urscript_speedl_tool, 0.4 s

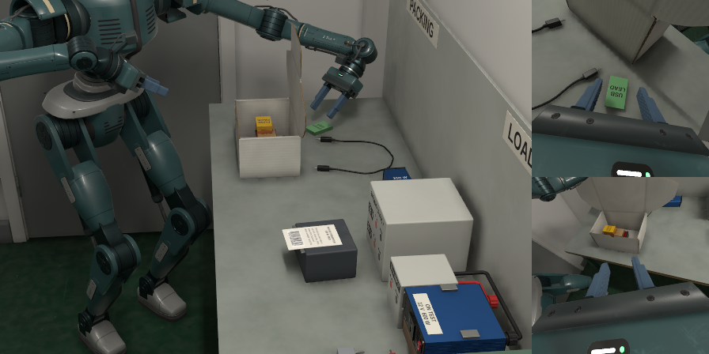R -259 741 1692, 70 58 42, 52 0 -86, 40. L 159 951 2011, -59 68 -44, -60 -1 80, 62. Base. Camera 1013, 0 50 86, 100 0 0

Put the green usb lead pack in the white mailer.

speedl(in_tool([0.000, 0.000, 0.000, 0.00, 0.00, 0.00]), a=5) # right
rq_move(163) # right
speedl(in_tool([-0.060, -0.002, 0.090, 0.00, 0.01, 0.00]), a=5) # left
rq_move(126) # left
set_base([0.000, 0.000, 0.000])
